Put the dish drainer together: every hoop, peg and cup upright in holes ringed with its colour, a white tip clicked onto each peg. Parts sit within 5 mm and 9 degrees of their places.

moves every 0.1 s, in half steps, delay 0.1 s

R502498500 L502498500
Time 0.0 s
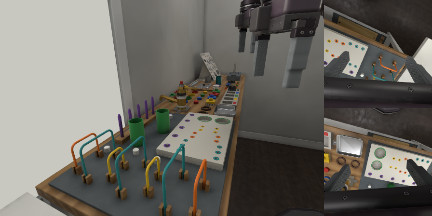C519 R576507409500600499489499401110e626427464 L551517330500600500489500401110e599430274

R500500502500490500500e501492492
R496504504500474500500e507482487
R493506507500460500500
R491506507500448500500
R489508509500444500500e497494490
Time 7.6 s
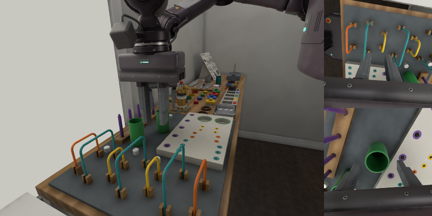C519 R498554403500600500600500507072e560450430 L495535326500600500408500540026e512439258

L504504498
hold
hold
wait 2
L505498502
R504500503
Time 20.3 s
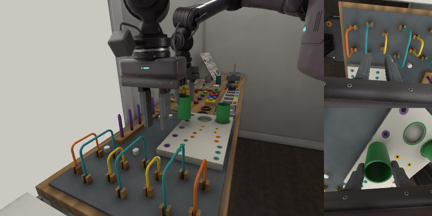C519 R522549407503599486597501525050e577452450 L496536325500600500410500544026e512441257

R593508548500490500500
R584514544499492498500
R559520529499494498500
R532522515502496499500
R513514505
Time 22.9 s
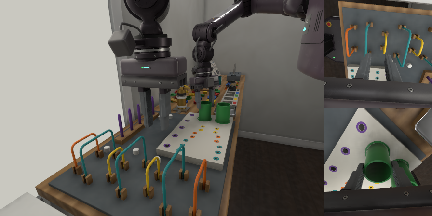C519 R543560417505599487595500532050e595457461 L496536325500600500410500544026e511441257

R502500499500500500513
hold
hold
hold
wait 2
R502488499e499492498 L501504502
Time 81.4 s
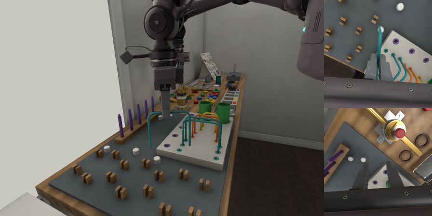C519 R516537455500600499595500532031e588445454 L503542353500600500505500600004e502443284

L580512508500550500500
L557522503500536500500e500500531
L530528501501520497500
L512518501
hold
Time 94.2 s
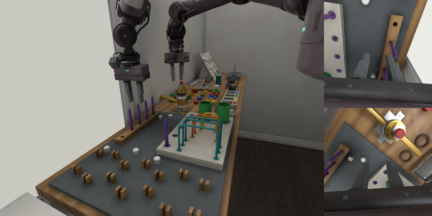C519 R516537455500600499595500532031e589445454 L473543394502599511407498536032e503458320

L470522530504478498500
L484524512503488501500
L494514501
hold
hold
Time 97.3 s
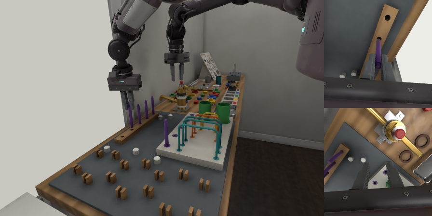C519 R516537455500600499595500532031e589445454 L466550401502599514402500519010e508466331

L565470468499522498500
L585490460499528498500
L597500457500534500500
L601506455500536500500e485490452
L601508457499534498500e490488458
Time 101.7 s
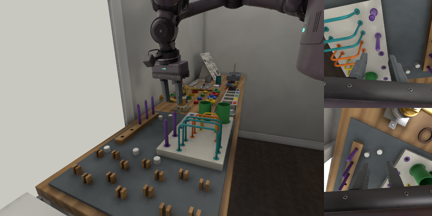C519 R503539443497600495600503499031e579449450 L507539382509599510424500565040e499453303

R431512431489556501500 L443458430494500505500e510458453
R429512432491548500500 L434482419494500505500e509470451
R427512429493534499500 L431496414492500506500e509476455
R427514429496518500500 L432506415492500506500e507486461
R433520435498506501500 L434514421492500506500e503498465
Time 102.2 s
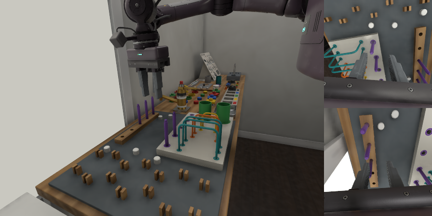C519 R482543424495599488590500457031e562458436 L489531362504600504424500565040e502442289

R448524448 L449518438494500505500e499506476
R468524467 L470522461495500504500
R488518488 L489520483
R500508500 L498508496
hold
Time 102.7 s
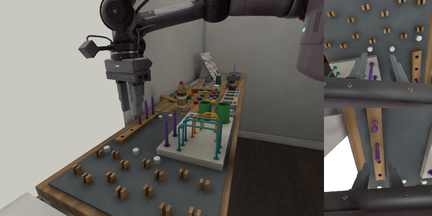C519 R471549414494599488590500456031e550466417 L479537349501600500424500565040e502443282

hold
hold
hold
hold
R511500499 L506498504
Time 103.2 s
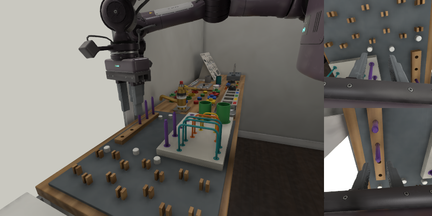C519 R471549414494599488590500456031e550466417 L479537349500600500424500565040e502443282

R512500501
hold
hold
hold
R507512501
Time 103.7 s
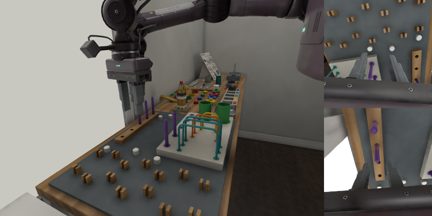C519 R472549414494599488590500456031e551466418 L479537350500600500424500565040e502443283

R507524501
R507532501
R505534502501500502468
R504532500
R504526500
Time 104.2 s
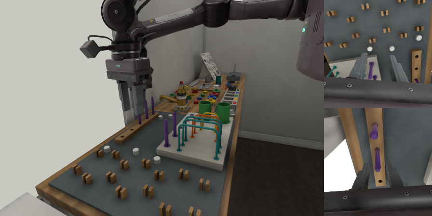C519 R471557415494599488590500456031e550470418 L479537350500600500424500565040e502443283

R506516499
hold
hold
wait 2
L503500501
hold
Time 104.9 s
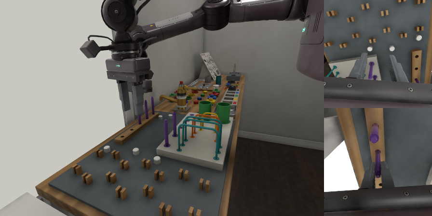C519 R471560415494599488590501456010e550472417 L479537350500600500424500565040e502443283

hold
hold
R507480501
R509462500
R513444498
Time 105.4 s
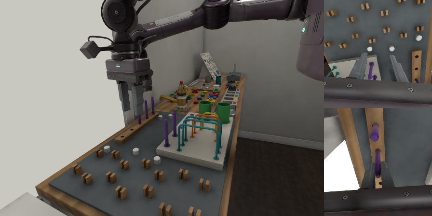C519 R471557415493599488590501457010e550471417 L479537350500600500424500565040e502443283

R522436496499498498500
R547448488499494498500
R572470478500490500500e543464575
R591488471500486500500
R601500466500482500500
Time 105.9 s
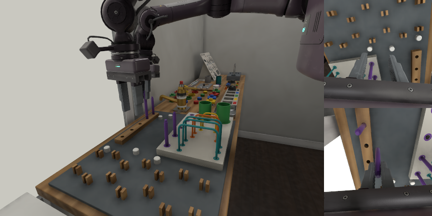C519 R482545411494599488592501461010e557460430 L479537350500600500424500565040e502443283

R606506461498482501500
R603508461499482498500 L502498499
R598512463499482498500e538500537
R589516468499484498500
R562524476499490498500
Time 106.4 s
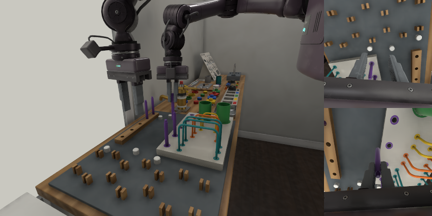C519 R510548401496599487597501477010e572459447 L479537350500600500424500565040e502443283

R534528488499494498500
R513518496
hold
R502500499
hold
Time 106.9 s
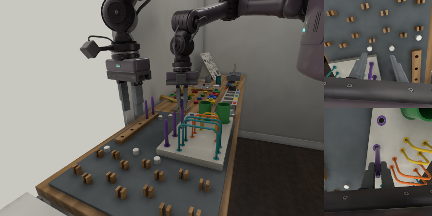C519 R516552399498599486598500481010e574461450 L479537350500600500424500565040e502443283

hold
hold
R500498500
R498498501
hold
hold
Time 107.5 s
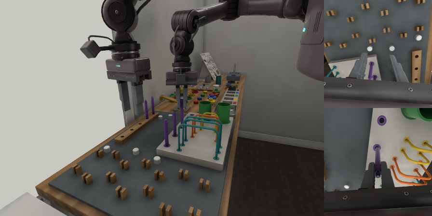C519 R516552399497599486598500481010e574461450 L479537350500600500424500565040e502443283

hold
R502502499
R502508499
R502510499
R503510501499500503500
R503512501
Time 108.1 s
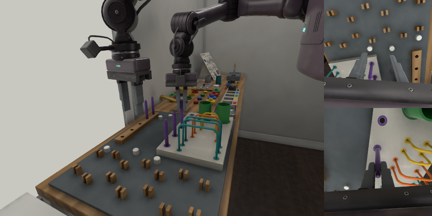C519 R515554399498599486598500481010e574462450 L479537350500600500424500565040e502443283

R503514501
R502516499
R502516499
R502510499
hold
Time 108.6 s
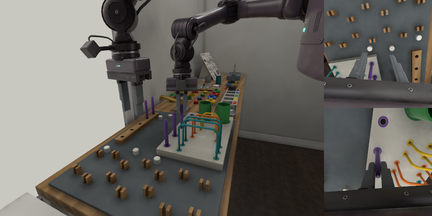C519 R516558399497599486598501481010e574464450 L479537350500600500424500565040e502443283

hold
hold
R502498499500500500513
hold
hold
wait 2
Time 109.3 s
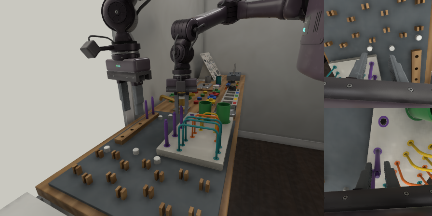C519 R515559399497599486598501481023e574465450 L479537350500600500424500565040e502443283

hold
R503490501
R503474501
R502452499500500500508
R501432497e505462497
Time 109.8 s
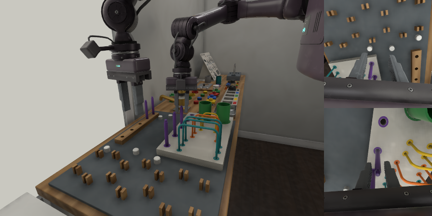C519 R515556399496599486598501481023e574464450 L479537350500600500424500565040e502443283

R490428503502500499500
R472440507
R449464514504500498500e467464460
R428490526508500498500e454470447
R418504538508500498500e447492441
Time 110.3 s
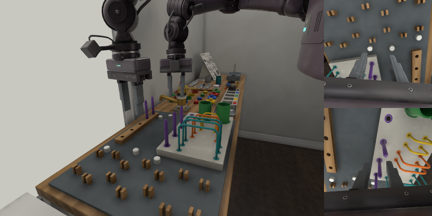C519 R509541401497599487598500481031e572453446 L480536350500600500424500565040e502443283

R418510547508500498500e447506441
R426510558509500500500
R435512567509500500500
R445514574508500498500
R456518573508502498500
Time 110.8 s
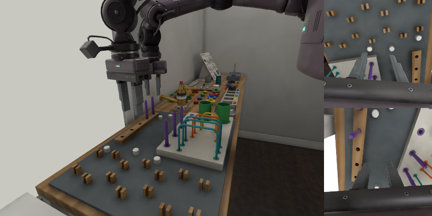C519 R487543415499600496598500481031e559454431 L479537350500600500424500565040e502443283

R469520560507500501500
R485526534
R498522514
R505510506
hold
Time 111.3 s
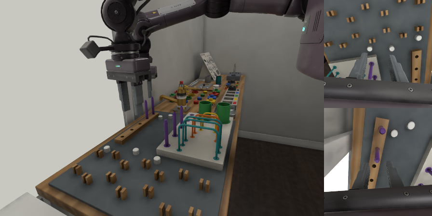C519 R478549428500600500598500481031e553461422 L479537350500600500424500565040e502443283

hold
hold
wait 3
R508498498
hold
hold
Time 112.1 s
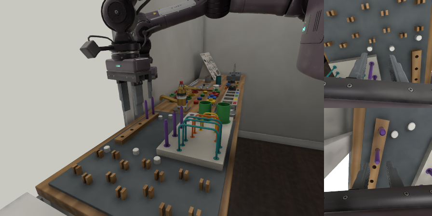C519 R479549428500600500598500481031e553461422 L479537350500600500424500565040e502443283

hold
R504512503
R502526504500502500500
R504532503
R504532503500500500468
